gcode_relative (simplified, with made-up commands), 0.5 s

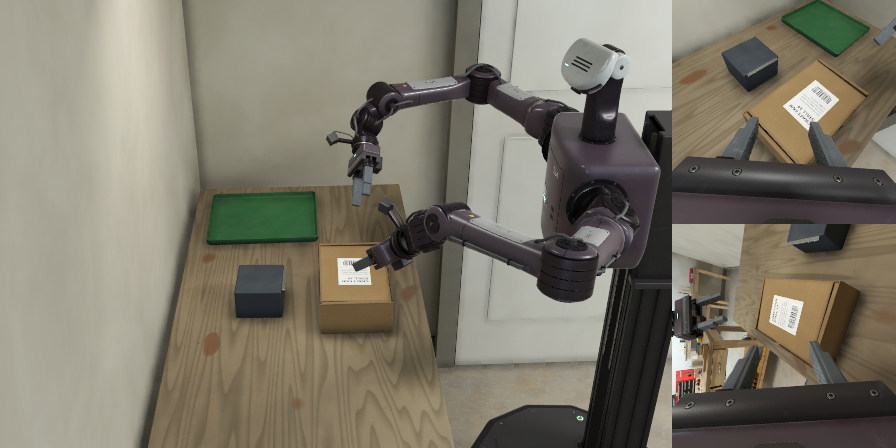R 561 -172 200, 6 81 -59, 35 -57 -74, 60. L 541 115 199, 54 -52 -66, -69 -72 0, 60. Base. Camera 555 1724 1241, 3 -86 -51, -100 -3 -1

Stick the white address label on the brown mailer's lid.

M2
